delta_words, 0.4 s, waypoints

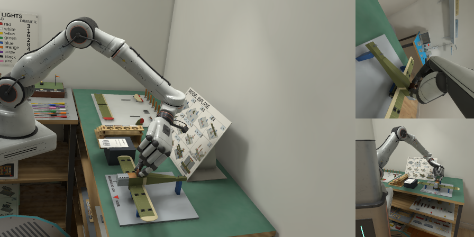R -25 676 1126, -53 81 -25, 29 -10 -95, 4, tips 18 50 176, 22 86 177, 9 64 89, -15 61 79, -31 59 72. Base. Camera 793, 6 38 92, 99 -16 0

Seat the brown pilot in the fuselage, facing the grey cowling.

R up 2 tipaway 0 close 4t502514495i502487496m500500500r500500500l501499501 B500500500
